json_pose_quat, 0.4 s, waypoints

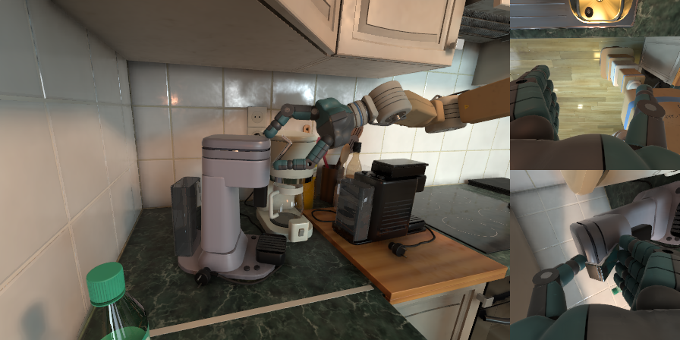R 588 -563 1217, 87 -32 -37, -26 35 -90, 58, tips 0 -30 180, 43 54 183, 14 54 183, -14 54 183, -43 54 183. L 281 338 1435, 0 0 -100, 0 -100 0, 156, tips 0 97 180, 43 -93 183, 14 -93 183, -14 -93 183, -43 -93 183. Camera 789 -35 1291, -26 -93 -25, -97 26 2
{"right": {"position": [0.588, -0.563, 1.217], "rotation": [0.374, -0.387, 0.733, -0.416], "gripper": 0.058, "thumb": [0.000, -0.030, 0.180], "index": [0.043, 0.054, 0.183], "middle": [0.014, 0.054, 0.183], "ring": [-0.014, 0.054, 0.183], "little": [-0.043, 0.054, 0.183]}, "left": {"position": [0.281, 0.338, 1.435], "rotation": [0.002, -1.000, 0.000, 0.001], "gripper": 0.156, "thumb": [0.000, 0.097, 0.180], "index": [0.043, -0.093, 0.183], "middle": [0.014, -0.093, 0.183], "ring": [-0.014, -0.093, 0.183], "little": [-0.043, -0.093, 0.183]}}

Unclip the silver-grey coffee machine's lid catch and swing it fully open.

{"right": {"position": [0.580, -0.561, 1.215], "rotation": [0.358, -0.383, 0.743, -0.415], "thumb": [0.000, -0.028, 0.183], "index": [0.043, 0.055, 0.184], "middle": [0.014, 0.055, 0.184], "ring": [-0.014, 0.055, 0.184], "little": [-0.043, 0.055, 0.184]}, "left": {"position": [0.282, 0.337, 1.435]}}
